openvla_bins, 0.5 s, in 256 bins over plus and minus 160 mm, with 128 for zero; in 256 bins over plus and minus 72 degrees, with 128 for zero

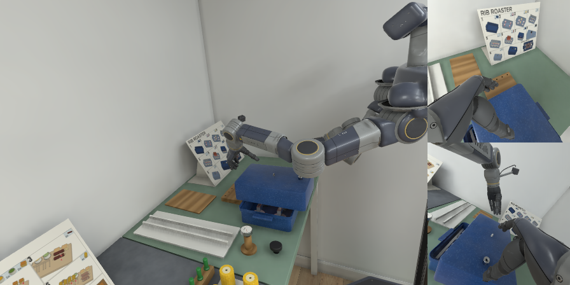R 352 86 1030, -31 88 36, -82 -44 37, 96, tips 15 -12 123, 24 106 124, 6 106 125, -10 40 66, -22 39 60. L 146 83 1133, 68 57 45, 65 -21 -73, 96, tips 15 12 123, 21 -106 124, 4 -106 125, -12 -107 122, -28 -105 102. Base. Camera 694, -13 -94 -33

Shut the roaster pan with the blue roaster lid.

132 151 139 128 130 129 255 128 128 128 128 128 128 128 128 128 128 128 128 128 128 128 138 148 139 128 130 128 255 128 128 128 128 128 128 128 128 128 128 128 128 128 128 128 128 128 128
